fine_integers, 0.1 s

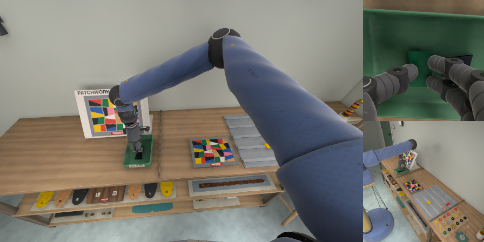R 652 202 30, 0 1 -100, -100 1 0, 12, tips 0 -19 177, 15 15 179, -15 15 178. Base. Head -5 45. Camera 139 -8 733, 70 -6 -71, -8 -100 0
65241,20222,2968,-22069,22269,23,1150,0,-1901,17677,1517,1499,17850,-1517,1499,17836,0,0,0,-797,7809

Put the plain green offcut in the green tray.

65247,20252,2365,-22049,22259,19,0,0,-846,17290,1517,733,17579,-1517,764,17543,-2,-6,1,-789,7804
